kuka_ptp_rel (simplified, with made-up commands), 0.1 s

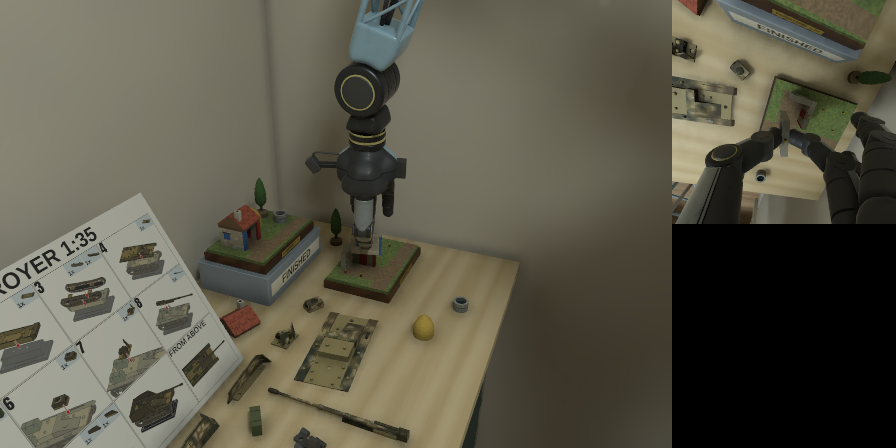R joints -43 67 0 93 -15 17 75, 578 449 115, 9 -2 -100, 94 -31 10, 2, tips 0 -13 175, 30 96 176, 0 13 178, -30 95 176. Torso joints 819. Camera -302 631 610, 88 -13 -47, -15 -99 -1

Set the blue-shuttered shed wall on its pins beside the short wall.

PTP_REL {A1 -0.77, A2 0.62, A3 -0.33, A4 -1.59, A5 0.90, A6 1.55, A7 3.76}
GRIP(0.0)
